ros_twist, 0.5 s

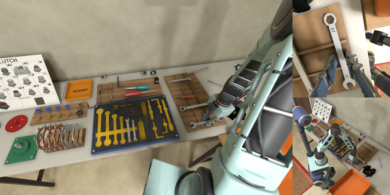R 404 -70 41, 0 0 -100, -87 -50 0, 26. Base. Camera -9 157 680, 58 18 -80, 30 -96 0

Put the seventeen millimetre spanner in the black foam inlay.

twist: {linear: {x: 0.000, y: 0.000, z: -0.003}, angular: {x: 0.00, y: 0.01, z: 0.00}}
gripper: {position: 0.007}
cmd_vel: {linear: {x: 0.000, y: 0.000}, angular: {z: 0.000}}
